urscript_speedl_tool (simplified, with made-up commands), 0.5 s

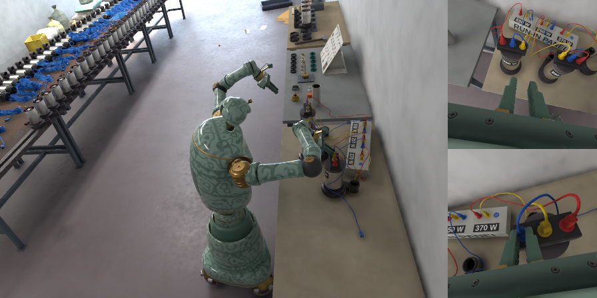R 358 1183 1387, 70 70 -14, -19 0 -98, 12. L 138 1041 1842, 63 77 -10, -14 -1 -99, 20. Base. Camera 1428, -10 61 79, 99 17 0

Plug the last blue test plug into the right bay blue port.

right: speedl(in_tool([-0.003, 0.001, -0.007, 0.00, 0.00, 0.00]), a=5)
right: rq_move(193)
left: speedl(in_tool([0.000, 0.000, 0.000, 0.00, 0.00, 0.00]), a=5)
left: rq_move(209)
set_base([0.000, 0.000, 0.000])
